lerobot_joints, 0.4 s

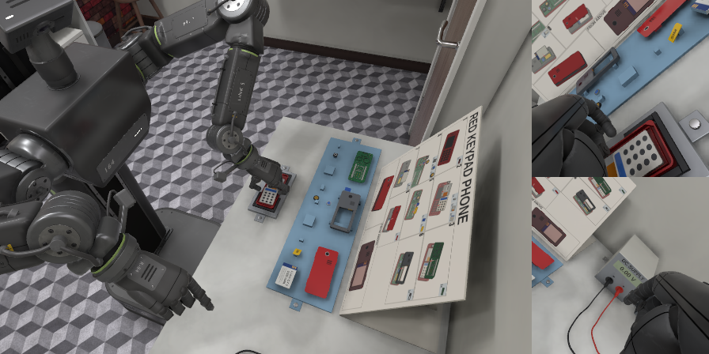R joints -13 122 26 120 95 -56 49, 474 -287 239, 0 0 -100, 100 0 0, 61, tips 13 -11 103, 13 89 104, 5 37 63, -9 34 56, -18 33 50. L joints 118 20 -133 123 56 -64 119, 466 73 25, -1 4 -100, -99 -11 1, 29, tips 13 -11 91, 13 -68 91, 5 -37 63, -9 -34 55, -18 -33 50. Torso joints 610. Camera 702 -399 760, -28 55 -78, 93 37 -7
{"right_j1.pos": -12.7, "right_j2.pos": 122.1, "right_j3.pos": 26.3, "right_j4.pos": 119.9, "right_j5.pos": 95.4, "right_j6.pos": -56.4, "right_j7.pos": 48.7, "right_grip.pos": 76, "right_thumb_x.pos": 12.7, "right_thumb_y.pos": -10.6, "right_thumb_z.pos": 103.2, "right_index_x.pos": 12.6, "right_index_y.pos": 88.8, "right_index_z.pos": 103.8, "right_middle_x.pos": 5.0, "right_middle_y.pos": 36.9, "right_middle_z.pos": 62.7, "right_ring_x.pos": -8.6, "right_ring_y.pos": 33.7, "right_ring_z.pos": 56.0, "right_little_x.pos": -17.7, "right_little_y.pos": 32.7, "right_little_z.pos": 50.0, "left_j1.pos": 117.7, "left_j2.pos": 19.5, "left_j3.pos": -133.0, "left_j4.pos": 123.1, "left_j5.pos": 56.4, "left_j6.pos": -63.8, "left_j7.pos": 119.4, "left_grip.pos": 35, "left_thumb_x.pos": 12.7, "left_thumb_y.pos": -10.9, "left_thumb_z.pos": 90.7, "left_index_x.pos": 13.1, "left_index_y.pos": -67.6, "left_index_z.pos": 91.2, "left_middle_x.pos": 4.9, "left_middle_y.pos": -36.6, "left_middle_z.pos": 62.8, "left_ring_x.pos": -8.9, "left_ring_y.pos": -33.8, "left_ring_z.pos": 55.3, "left_little_x.pos": -18.2, "left_little_y.pos": -32.7, "left_little_z.pos": 50.0, "t1.pos": 610.1}

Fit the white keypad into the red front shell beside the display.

{"right_j1.pos": -12.7, "right_j2.pos": 122.0, "right_j3.pos": 26.2, "right_j4.pos": 120.0, "right_j5.pos": 95.3, "right_j6.pos": -56.3, "right_j7.pos": 48.8, "right_grip.pos": 76, "right_thumb_x.pos": 12.5, "right_thumb_y.pos": -10.3, "right_thumb_z.pos": 103.3, "right_index_x.pos": 12.5, "right_index_y.pos": 89.0, "right_index_z.pos": 104.2, "right_middle_x.pos": 5.0, "right_middle_y.pos": 36.4, "right_middle_z.pos": 63.1, "right_ring_x.pos": -8.5, "right_ring_y.pos": 33.8, "right_ring_z.pos": 55.6, "right_little_x.pos": -17.4, "right_little_y.pos": 32.7, "right_little_z.pos": 49.8, "left_j1.pos": 115.4, "left_j2.pos": 21.7, "left_j3.pos": -131.6, "left_j4.pos": 123.9, "left_j5.pos": 53.2, "left_j6.pos": -64.4, "left_j7.pos": 120.8, "left_grip.pos": 13, "left_thumb_x.pos": 13.7, "left_thumb_y.pos": -22.9, "left_thumb_z.pos": 90.7, "left_index_x.pos": 14.4, "left_index_y.pos": -54.5, "left_index_z.pos": 91.3, "left_middle_x.pos": 4.9, "left_middle_y.pos": -37.3, "left_middle_z.pos": 62.3, "left_ring_x.pos": -8.9, "left_ring_y.pos": -33.9, "left_ring_z.pos": 55.5, "left_little_x.pos": -17.2, "left_little_y.pos": -32.5, "left_little_z.pos": 49.8, "t1.pos": 610.9}
